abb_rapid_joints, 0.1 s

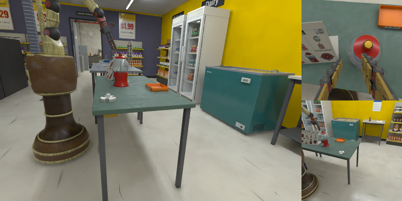R joints 43 11 2 122 31 31 119, 475 -314 1097, 40 -1 -92, -12 -99 -4, 46. Torso joints 254. Base. Camera -82 -1727 1050, 56 78 -29, 82 -57 4
MoveAbsJ [43.2,10.6,1.9,122.2,31.4,30.8,119.4], vmax, fine, tool0;
g_MoveTo 45.7;
Set_torso [253.7];
Set_base [0.0,0.0,0.0];

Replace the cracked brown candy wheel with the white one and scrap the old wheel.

MoveAbsJ [40.4,14.6,-1.2,116.5,14.8,36.8,141.9], vmax, fine, tool0;
Set_base [0.2,0.2,0.0];
